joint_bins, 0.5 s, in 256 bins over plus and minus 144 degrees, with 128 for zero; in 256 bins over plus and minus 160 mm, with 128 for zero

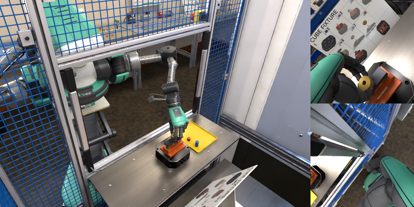R joints 107 58 -32 139 -58 109 -7, 281 -106 378, 18 79 -58, 35 -60 -72, 96, tips 15 -12 123, 21 106 124, 4 106 125, -13 107 122, -28 104 102. L joints 123 71 -113 114 76 -54 35, 542 256 134, -1 1 -100, -97 24 1, 24, tips 16 -27 124, 24 -67 126, 6 -65 125, -10 -41 61, -21 -40 55. Torso joints 192. Base. Camera 1100 -257 821, -67 48 -56, 57 82 2

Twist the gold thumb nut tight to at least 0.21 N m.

128 128 128 128 128 128 128 255 128 128 128 128 128 128 128 128 128 128 128 128 128 128 128 119 123 137 110 165 121 60 25 128 126 127 128 129 128 128 128 128 128 128 126 127 127 125 128 128 128 128
